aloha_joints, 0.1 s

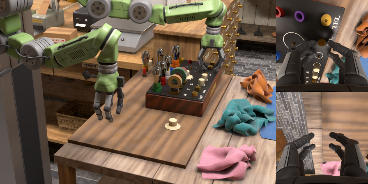R joints 11 -23 93 46 112 157 12, 472 -269 151, 0 0 -100, 0 100 0, 40, tips 18 -28 146, 18 28 146, -18 28 146, -18 -28 146. L joints 16 47 26 27 47 -123 -143, 661 351 106, 1 -7 -100, 98 18 0, 31, tips 18 24 146, 18 -23 146, -18 -23 147, -18 23 147. Torso joints 743. Base. Camera 1027 -1399 821, -34 84 -43, 93 37 0
[0.288, 0.812, 0.450, 0.466, 0.820, -2.155, -2.489, 0.25, 0.018, 0.024, 0.146, 0.018, -0.023, 0.146, -0.018, -0.023, 0.147, -0.018, 0.023, 0.147, 0.184, -0.393, 1.621, 0.800, 1.956, 2.741, 0.202, 0.32, 0.018, -0.028, 0.146, 0.018, 0.028, 0.146, -0.018, 0.028, 0.146, -0.018, -0.028, 0.146, 0.743, 0.000, 0.000, 0.000]

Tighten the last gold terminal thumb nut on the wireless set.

[0.288, 0.802, 0.499, 0.408, 0.766, -2.070, -2.053, 0.25, 0.018, 0.024, 0.146, 0.018, -0.024, 0.146, -0.018, -0.023, 0.146, -0.018, 0.023, 0.146, 0.183, -0.393, 1.621, 0.799, 1.956, 2.741, 0.202, 0.32, 0.018, -0.028, 0.146, 0.018, 0.028, 0.147, -0.018, 0.028, 0.147, -0.018, -0.028, 0.147, 0.743, 0.000, 0.000, 0.000]
